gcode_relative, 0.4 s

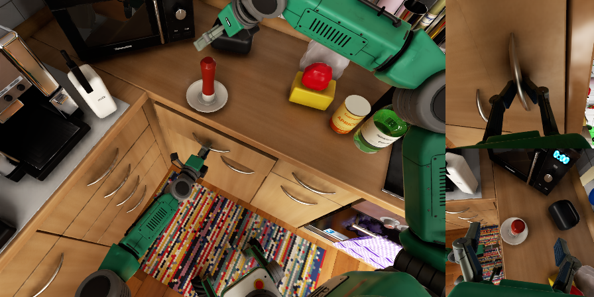R 714 -183 463, 59 12 -80, 20 -98 0, 116. L 637 -108 47, 51 -83 -21, 11 -19 98, 12. Base. Camera 275 103 872, 35 -28 -89, -53 -85 5

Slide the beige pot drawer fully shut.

T2 G91 G1 X17.3 Y-29.1 Z0.1 A0.0 B0.0 C0.0 S0.0
